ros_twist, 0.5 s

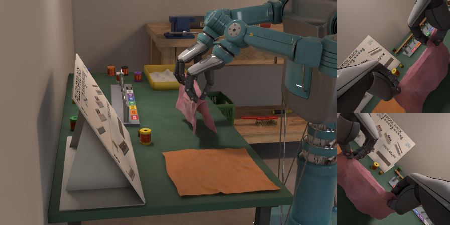R 568 67 143, 0 0 -100, 99 10 0, 3, tips 16 39 122, 21 54 124, 4 58 124. L 572 233 143, 0 1 -100, -98 17 0, 0, tips 17 -39 123, 21 -54 125, 4 -55 125. Base. Camera 885 1420 535, -17 -92 -34, -98 17 3

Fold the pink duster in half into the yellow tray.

right_twist: {linear: {x: 0.000, y: 0.000, z: 0.082}, angular: {x: 0.01, y: -0.01, z: 0.00}}
right_gripper: {position: 0.000}
right_thumb: {thumb_x: 0.000, thumb_y: 0.000, thumb_z: 0.000}
right_index: {index_x: 0.000, index_y: 0.000, index_z: 0.000}
right_middle: {middle_x: 0.000, middle_y: 0.000, middle_z: 0.000}
left_twist: {linear: {x: 0.000, y: -0.001, z: 0.081}, angular: {x: -0.01, y: -0.02, z: 0.00}}
left_gripper: {position: 0.000}
left_thumb: {thumb_x: 0.000, thumb_y: 0.000, thumb_z: 0.000}
left_index: {index_x: 0.000, index_y: 0.000, index_z: 0.000}
left_middle: {middle_x: 0.000, middle_y: 0.000, middle_z: 0.000}
cmd_vel: {linear: {x: 0.000, y: 0.000}, angular: {z: 0.000}}
